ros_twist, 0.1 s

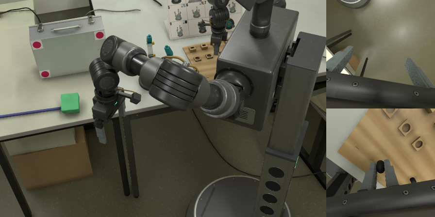R 333 -447 122, 0 0 -100, 16 -99 0, 17. L 358 455 484, 0 0 -100, 0 100 0, 110. Base. Camera -198 1213 1494, 31 -63 -71, -91 -42 -3

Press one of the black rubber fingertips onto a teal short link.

right_twist: {linear: {x: 0.171, y: 0.157, z: 0.160}, angular: {x: 0.00, y: 0.00, z: 0.00}}
right_gripper: {position: 0.000}
left_twist: {linear: {x: 0.000, y: 0.000, z: 0.000}, angular: {x: 0.00, y: 0.00, z: 0.00}}
left_gripper: {position: 0.110}
cmd_vel: {linear: {x: 0.000, y: 0.000}, angular: {z: 0.00}}
